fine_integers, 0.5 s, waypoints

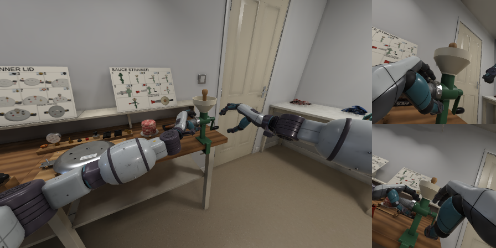R 850 -255 1026, 59 51 -62, 59 25 77, 76, tips 21 9 153, 30 106 155, 6 106 155. L 938 -106 995, 62 -69 -37, -70 -28 -66, 71, tips 22 -11 153, 30 -102 155, 6 -101 154. Base. Head -4 23. Camera 271 -6 1264, 92 -6 -39, -7 -100 0
85006,-25548,102570,13133,22458,11826,7637,2136,942,15330,3009,10594,15497,560,10644,15491,93793,-10574,99526,17753,-18601,17511,7056,2181,-1066,15315,2968,-10221,15472,556,-10103,15428,0,0,0,-658,4032

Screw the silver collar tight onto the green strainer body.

84999,-25547,102567,13132,22459,11824,7640,2148,935,15328,3008,10613,15497,560,10639,15496,94203,-10374,99407,19231,-12956,10890,7128,2179,-1140,15315,2964,-10409,15464,557,-10328,15427,-6,-2,-1,-651,4033
